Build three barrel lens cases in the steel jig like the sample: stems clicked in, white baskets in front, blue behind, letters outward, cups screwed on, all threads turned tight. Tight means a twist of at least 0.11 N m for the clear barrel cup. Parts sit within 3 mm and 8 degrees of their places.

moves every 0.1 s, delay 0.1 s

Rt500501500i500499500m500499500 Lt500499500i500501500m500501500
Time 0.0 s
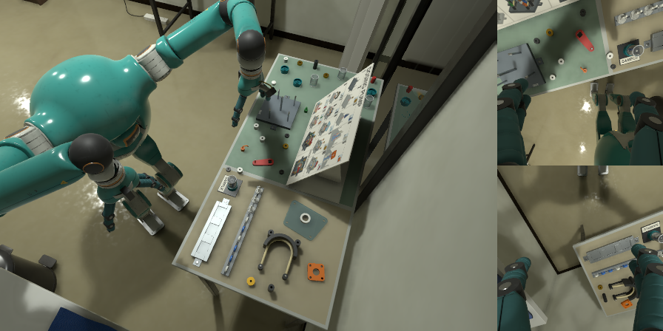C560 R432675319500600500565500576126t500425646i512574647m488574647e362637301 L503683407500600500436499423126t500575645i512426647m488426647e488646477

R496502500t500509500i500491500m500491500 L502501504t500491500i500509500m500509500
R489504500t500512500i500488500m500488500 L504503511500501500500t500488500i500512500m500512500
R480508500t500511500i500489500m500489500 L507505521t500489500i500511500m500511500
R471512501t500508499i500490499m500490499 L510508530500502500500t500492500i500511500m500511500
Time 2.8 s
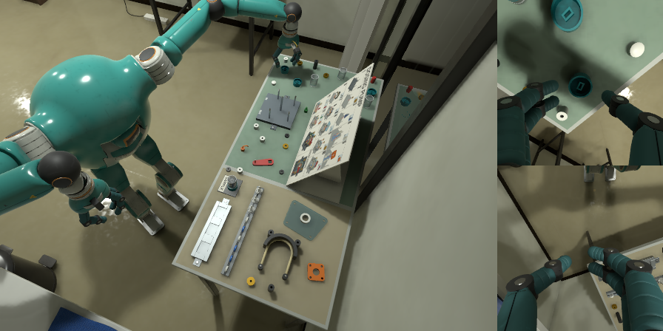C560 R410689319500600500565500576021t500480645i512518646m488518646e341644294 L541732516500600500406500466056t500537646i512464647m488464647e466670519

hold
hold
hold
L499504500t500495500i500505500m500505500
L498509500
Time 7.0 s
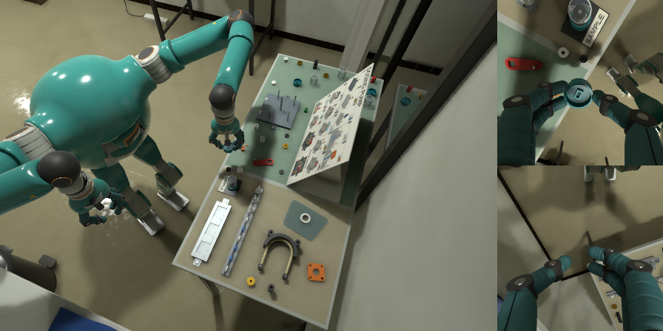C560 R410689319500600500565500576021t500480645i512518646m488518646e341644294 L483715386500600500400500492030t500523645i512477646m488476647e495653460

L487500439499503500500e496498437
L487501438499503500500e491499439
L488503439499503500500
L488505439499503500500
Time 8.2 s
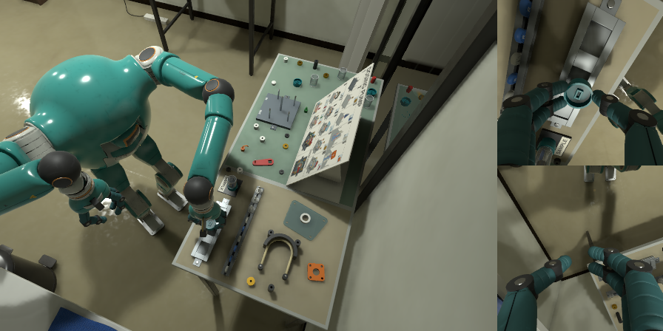C560 R410689319500600500565500576021t500480645i512518646m488518646e341644294 L471731328500600500400500501030t500523645i512477646m488476647e479666402

L500506500499500500500
hold
hold
hold
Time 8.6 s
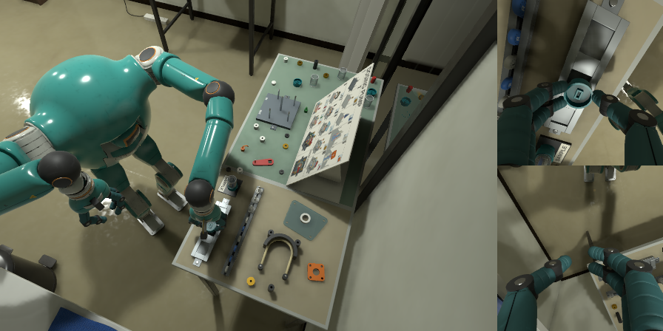C560 R410689319500600500565500576021t500480645i512518646m488518646e341644294 L471733328500600499400500501030t500523645i512477646m488476647e479667402

hold
L501500499501500500500
L501501498503501501500
L500502497504501501500
L500502497504501501500
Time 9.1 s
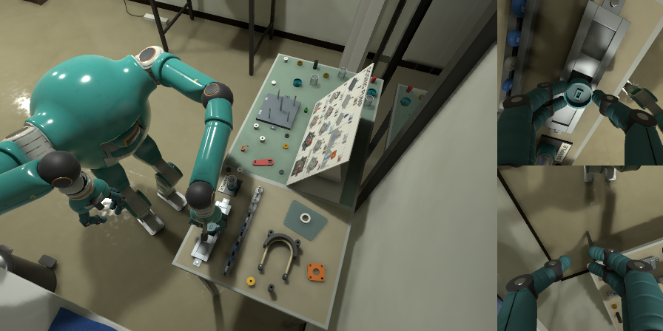C560 R410689319500600500565500576021t500480645i512518646m488518646e341644294 L471733327499600503400499501030t500523645i512477646m488476647e478668400

L501502498504501501500
L501502499504501501500
L501501498503501501500
L501502498
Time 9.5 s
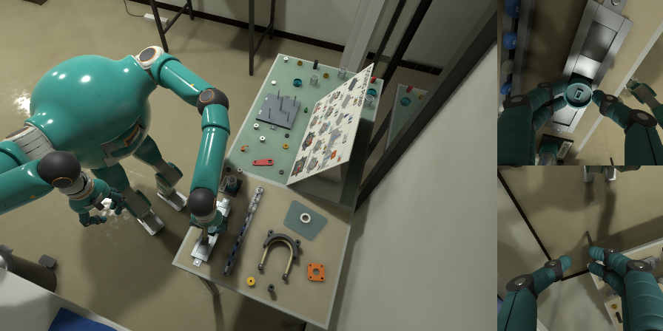C560 R410689319500600500565500576021t500480645i512518646m488518646e341644294 L472734326497600508400497503030t500523645i512477646m488476647e474670396

L500503499501500500500
L500503500501500500500
L501502499
hold
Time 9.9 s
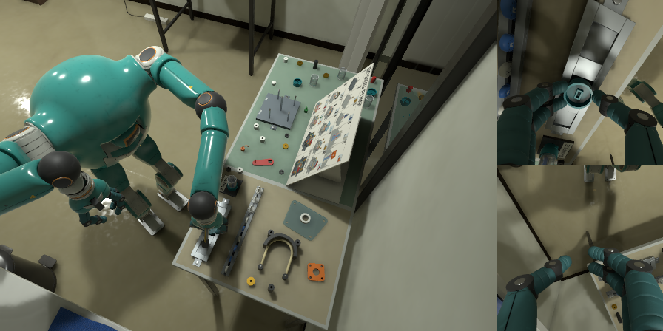C560 R410689319500600500565500576021t500480645i512518646m488518646e341644294 L472735326497599510400496503030t500523645i512477646m488476647e474671395

L501500498
L501500498499500499500
L501501499496500498500
Re501500500 L500501501494500497500e509491511
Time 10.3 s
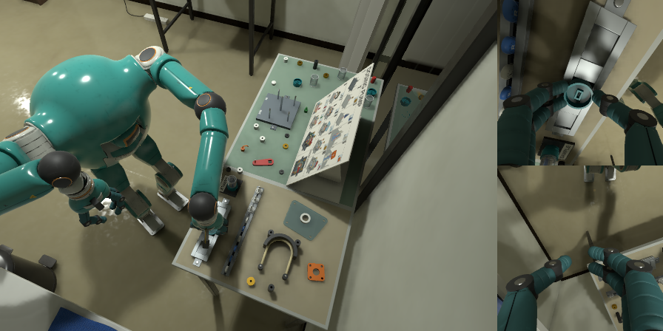C560 R410689319500600500565500576021t500480645i512518646m488518646e341644294 L472735325498600507400498503030t500523646i512477646m488476647e474670396

L499502502494500497500
L499503502495500497500
L499502502497500498500
hold
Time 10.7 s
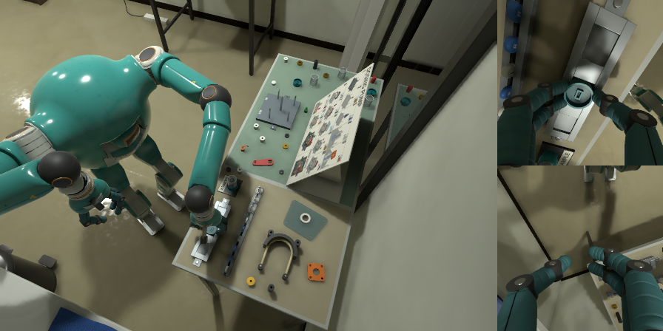C560 R410689319500600500565500576021t500480645i512518646m488518646e341644294 L472736326503600500400503503030t500523646i512477646m488476647e478667400

hold
hold
R495499494 Lt500493498i500505499m500506499
R490497489 L500500500t500499500i500501500m500501500
R487497485 Lt500502500i500499500m500499500
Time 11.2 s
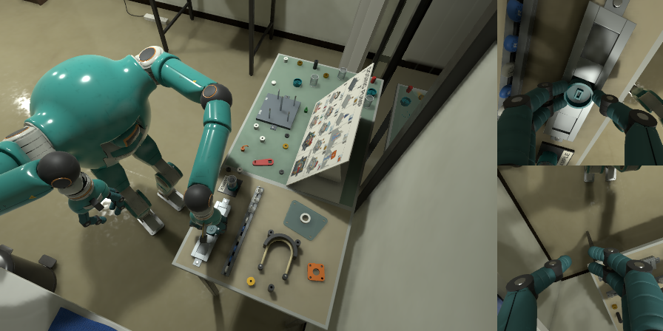C560 R408689317500600500565500576021t500480645i512518646m488518646e338645294 L472736326503600500400503503030t500523646i512476647m488476647e478667400

R487498484 Lt500503500i500498500m500497500
R490501488 L500499500t500504500i500496500m500496500
R494503494 L500497500t500508500i500492500m500492500
R498503498 L500490500t500511500i500490500m500491500
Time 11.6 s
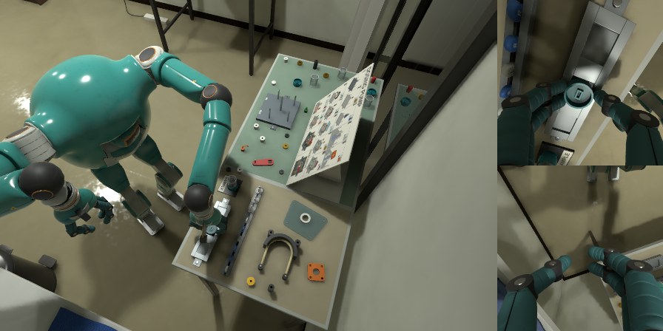C560 R404689312500600500565499576021t500480645i512518646m488518646e333647293 L472735326503600500400503503038t500527646i512473647m488472647e478667400

L501482501500499500500
L504472506500496500500
L508466514500493500500
L515466529500490500500
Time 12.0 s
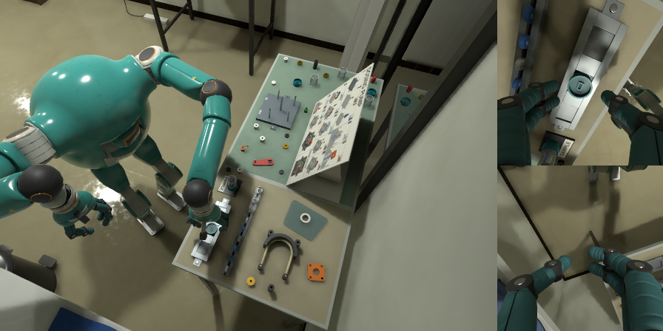C560 R403689311500600500565500576021t500480645i512518646m488518646e333647293 L473726328503600500400503499055t500537646i512465647m488465647e479661404

L521471542500487500500
L525479549500485501500e523480548
L526487552501483501500
L527493553501481500500
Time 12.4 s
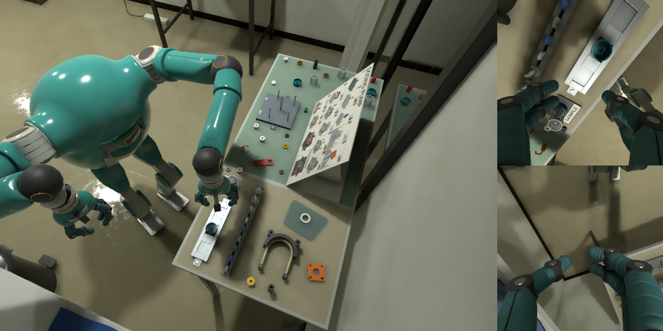C560 R403689312500600500565500576021t500480645i512518646m488518646e333647293 L482715347502600500402502479056t500537646i512465647m488464647e489653424

L527496552500480500500
L526498551500479501500
L526500551501478501500e508498549
L526500550501478500500e504498548
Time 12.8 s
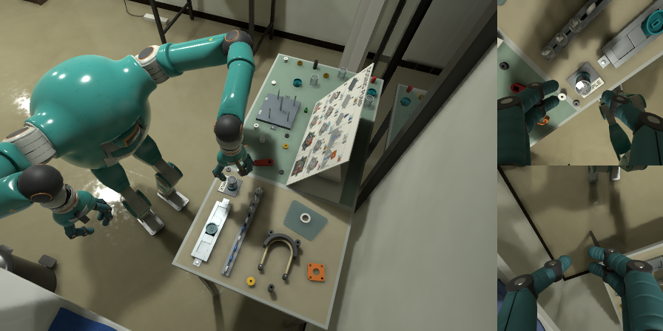C560 R403689311500600500565500576021t500480645i512518646m488518646e333647293 L493713370501600500414501449056t500537646i512464647m488464647e494652447

L525499549501477500500e502502547
L525500549501476500500e499503547
L526500549500476500500
L525500549500477500500
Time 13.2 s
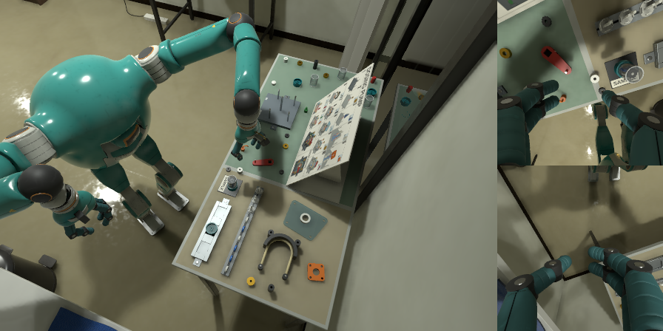C560 R403689311500600500565500576021t500480645i512518646m488518646e333647293 L504713392501600501437501422056t500537646i512464647m488464647e493653469

L525501549501476500500
L525500548501476500500
L525499548500475500500
L525499548500475500500
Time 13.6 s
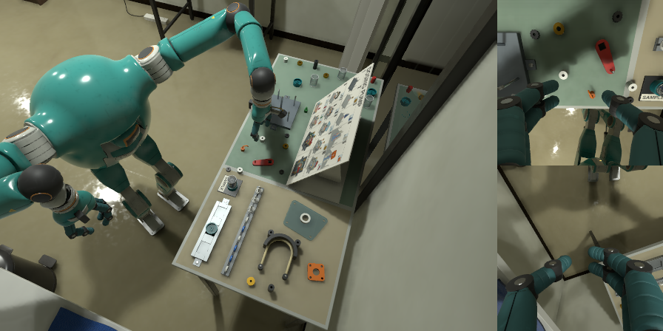C560 R403689311500600500565500576021t500480645i512518646m488518646e333647293 L515713414500600501469501405056t500537646i512464647m488464647e489657486

L525500549500476500500
L526500549500476500500
L526500549501476500500
L526500549501477499500
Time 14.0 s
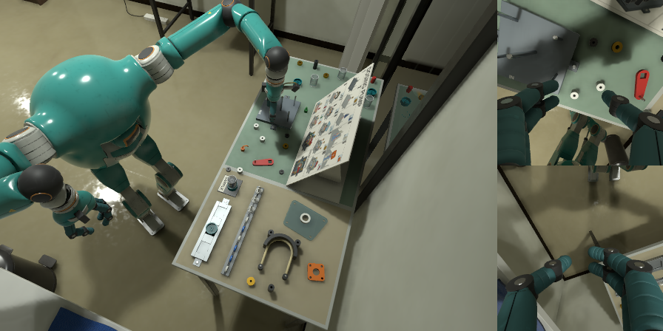C560 R403689311500600500565500576021t500480645i512518646m488518646e333647293 L526713436499600500506500400056t500537646i512464647m488464647e484662499

L526500550500478499500
L527500551500478500500
L527501551501479500500
L527502551501480499500
